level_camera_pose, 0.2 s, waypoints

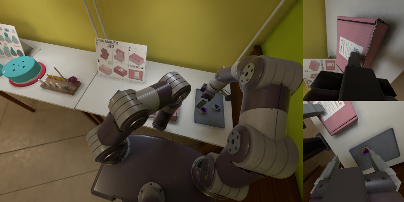R 296 645 385, -12 99 4, 52 3 85, 94. L 80 764 383, 17 69 71, -16 73 -67, 0. Base. Camera 861, 0 86 50, 100 0 0
R574661346488599504552503585094 L520691346517569571484573433000 B500500500

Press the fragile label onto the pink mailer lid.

L520689346517569570483572433000
